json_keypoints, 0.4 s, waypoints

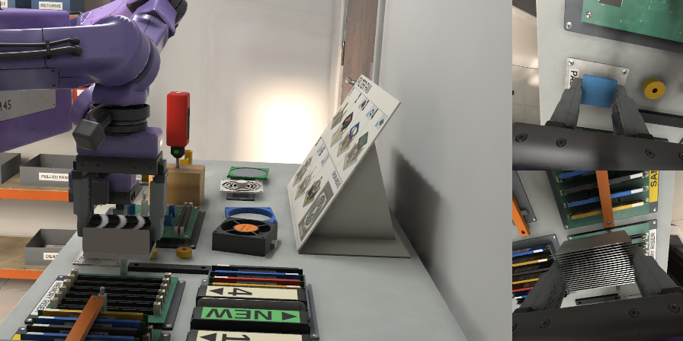R 496 -347 136, 0 0 -100, -97 -26 0, 79. L 363 -148 27, 0 0 -100, 97 26 0, 39. Base. Camera 869 -1080 415, -26 94 -24, 96 28 4
{"right": {"points": [495.9, -347.3, 255.9, 543.5, -334.6, 135.7, 447.5, -360.2, 136.0]}, "left": {"points": [363.7, -148.0, 147.4, 392.0, -139.8, 27.4, 334.7, -155.4, 27.5]}, "base": [0.0, 0.0, 0.000]}

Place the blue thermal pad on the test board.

{"right": {"points": [495.1, -346.9, 256.8, 538.5, -335.4, 136.8, 452.0, -359.1, 136.8]}, "left": {"points": [363.4, -131.6, 212.2, 391.7, -124.4, 92.3, 336.4, -139.4, 92.0]}, "base": [0.0, 0.0, -0.001]}
